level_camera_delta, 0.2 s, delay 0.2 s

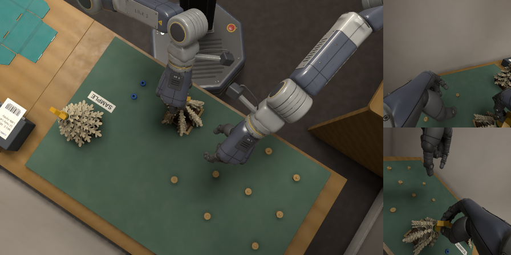R -30 910 188, 0 100 0, -31 0 -95, 9, tips 15 34 124, 25 55 125, 7 61 125, -10 40 58, -21 40 52. L 51 847 65, -41 90 13, 40 4 92, 30, tips 15 -16 125, 15 -78 126, 6 -44 74, -10 -40 66, -21 -39 60. Base. Camera 1173, 0 99 12, 100 0 0

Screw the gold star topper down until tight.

R499481500501468502512t500493500i500510500m500507500r500499502l500499502 L499500501500500500499t500500500i500500500m500500500r500500500l501500500 B500500500
